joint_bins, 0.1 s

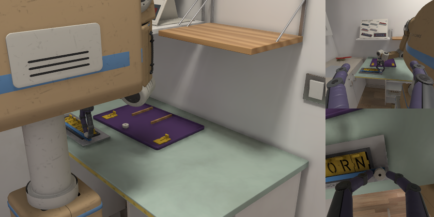R joints 6 13 -28 99 61 -107 160, 309 -276 42, -1 0 -100, -98 22 1, 27, tips 0 -23 146, 0 21 146. L joints -13 52 39 131 -66 50 152, 249 232 444, 12 -99 -7, -99 -12 2, 126, tips 0 75 146, 0 -74 147. Torso joints 724. Base. Camera -781 311 614, 70 -61 -37, -66 -75 -1

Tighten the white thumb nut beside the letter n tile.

126 126 133 129 125 130 114 60 128 128 128 128 128 128 128 128 128 128 128 128 128 255 128 128 128 128 128 128 128 128 128 128
